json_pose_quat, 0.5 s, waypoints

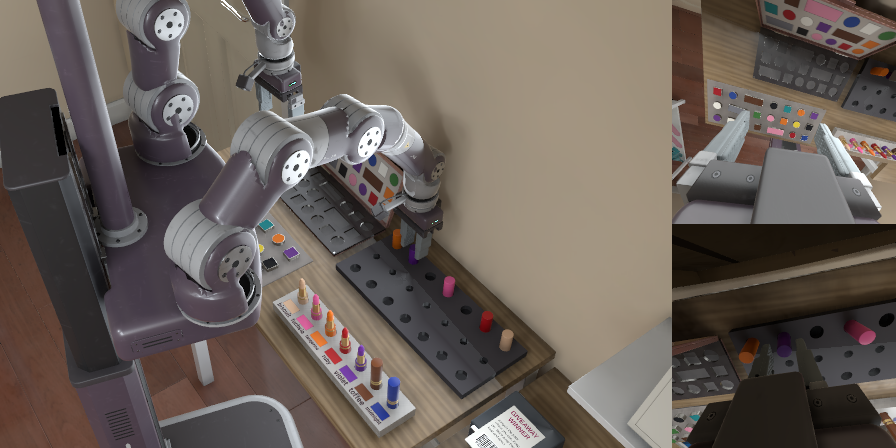R 490 18 61, -1 0 -100, 28 -96 0, 34. L 294 276 254, 1 0 -100, 35 -94 0, 94. Base. Camera -28 -1000 1260, 23 67 -71, 94 -33 -1
{"right": {"position": [0.490, 0.018, 0.061], "rotation": [0.000, -0.990, -0.140, 0.008], "gripper": 0.034}, "left": {"position": [0.294, 0.276, 0.254], "rotation": [0.000, 0.984, 0.176, 0.003], "gripper": 0.094}, "base": [0.000, 0.000, 0.000]}

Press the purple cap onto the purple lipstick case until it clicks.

{"right": {"position": [0.491, 0.018, 0.043], "rotation": [0.003, -0.991, -0.136, 0.005]}, "left": {"position": [0.294, 0.276, 0.253], "rotation": [-0.001, 0.985, 0.174, 0.001]}}
